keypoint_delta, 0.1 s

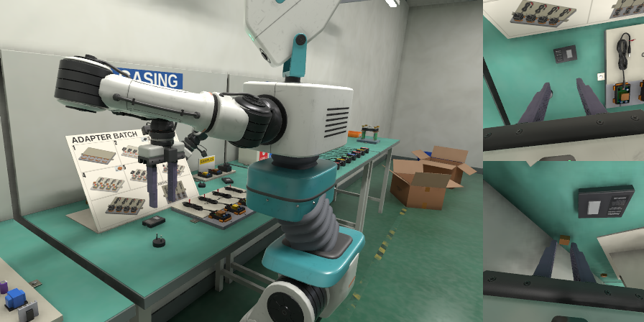R -335 396 1322, -62 76 -19, 29 0 -96, 30. L -214 327 846, 0 100 0, 58 0 81, 56. Base. Camera 1227, 1 23 97, 100 -5 0

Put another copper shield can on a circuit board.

R496511499501502503504502495 L498501501501501499501501499 B500500500
